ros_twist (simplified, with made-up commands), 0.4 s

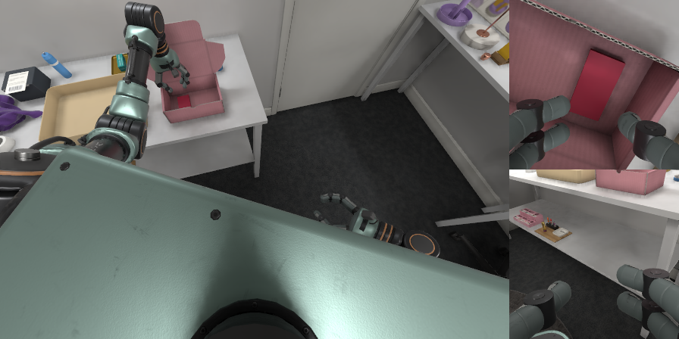R 279 -148 96, 24 91 -35, 97 -26 0, 35, tips 0 -26 146, 12 25 147, -12 25 147. L 562 468 135, 5 7 -100, -79 62 0, 36, tips 0 27 145, 12 -26 146, -12 -26 146. Base. Head 17 68. Camera 108 16 680, 36 11 -93, 29 -96 0

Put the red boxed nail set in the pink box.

right_twist: {linear: {x: 0.000, y: 0.000, z: 0.000}, angular: {x: 0.00, y: 0.00, z: 0.00}}
right_gripper: {position: 0.035}
right_thumb: {thumb_x: 0.000, thumb_y: 0.000, thumb_z: 0.000}
right_index: {index_x: 0.000, index_y: 0.000, index_z: 0.000}
right_middle: {middle_x: 0.000, middle_y: 0.000, middle_z: 0.000}
left_twist: {linear: {x: 0.002, y: -0.002, z: -0.003}, angular: {x: 0.00, y: 0.01, z: -0.05}}
left_gripper: {position: 0.047}
left_thumb: {thumb_x: 0.000, thumb_y: 0.014, thumb_z: 0.000}
left_index: {index_x: 0.000, index_y: -0.014, index_z: 0.000}
left_middle: {middle_x: 0.000, middle_y: -0.014, middle_z: 0.000}
cmd_vel: {linear: {x: 0.000, y: 0.000}, angular: {z: 0.000}}
head: {pan: 0.00, tilt: 0.00}
